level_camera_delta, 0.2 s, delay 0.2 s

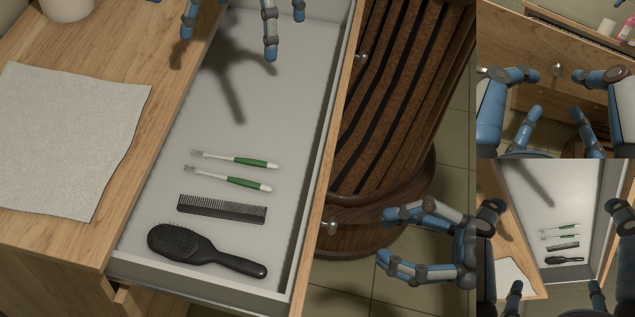R 5 568 715, -6 98 -21, 38 -17 -91, 195, tips 0 -110 179, 109 0 179, 0 109 179, -109 0 179. L 255 785 393, -95 14 26, -1 -90 44, 77, tips 0 48 178, 48 0 179, 0 -48 179, -48 0 178. Camera 837, -1 81 59, 100 1 0

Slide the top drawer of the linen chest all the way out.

R500500500 L506500499500500500502t500502500i502500500m500499500r499500500
